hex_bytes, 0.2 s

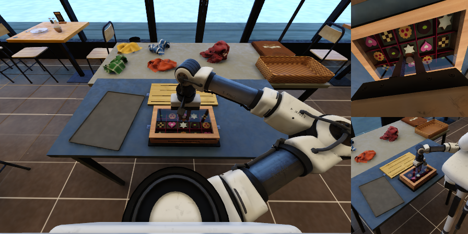R 38 442 348, 0 100 0, -100 0 1, 23. Base. Head 0 52. Camera 511, 0 78 62, 100 0 0

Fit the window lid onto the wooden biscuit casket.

7F37F484B7FF80181BFF3800800800800800
